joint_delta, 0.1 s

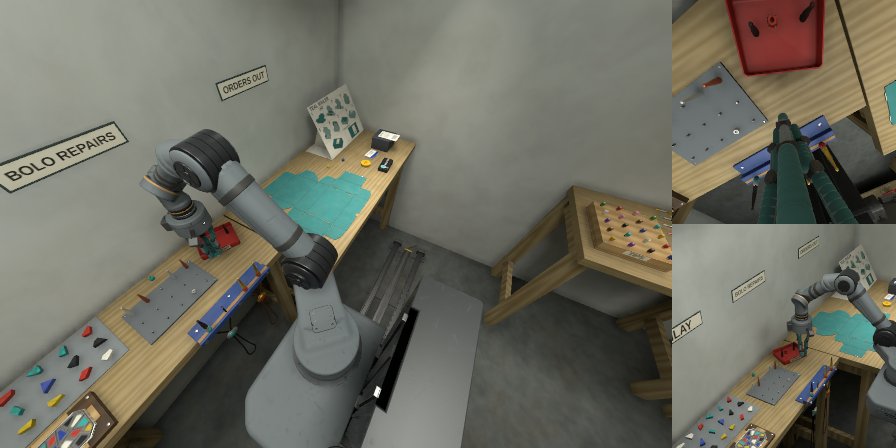R joints 45 -51 35 94 -16 61 -21, 562 -68 947, -1 0 -100, 18 -98 0, 16. Torso joints 767. Base. Camera -21 101 1598, 33 -57 -75, -86 -50 0

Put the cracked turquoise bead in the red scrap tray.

R470588562383477559426496 B500500500
